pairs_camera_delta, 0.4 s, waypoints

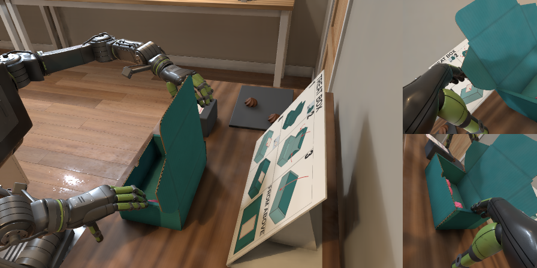R -183 185 700, 38 60 70, 69 -69 22, 96, tips 15 -12 123, 21 108 123, 3 110 124, -13 107 122, -28 104 102. L -27 -76 898, 45 88 16, -55 13 83, 96, tips 15 12 123, 20 -106 124, 4 -106 125, -13 -107 122, -28 -104 102. Base. Camera 636, -5 -78 -62

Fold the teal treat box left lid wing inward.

R: position x=-1 y=+10 z=+7 rotation rx=-1.2 ry=-1.7 rz=+1.8 grip=-6 thumb thumb_x=+0 thumb_y=+0 thumb_z=+0 index index_x=+0 index_y=-7 index_z=+3 middle middle_x=+2 middle_y=-12 middle_z=+4 | L: position x=-50 y=+35 z=-29 rotation rx=+1.0 ry=-3.7 rz=-1.6 thumb thumb_x=+0 thumb_y=+0 thumb_z=+1 index index_x=+2 index_y=+0 index_z=+0 middle middle_x=+0 middle_y=+0 middle_z=+0 ring ring_x=+0 ring_y=+0 ring_z=+0 little little_x=+0 little_y=+0 little_z=+0 | base forward=+0 left=+0 turn_left=+0.0
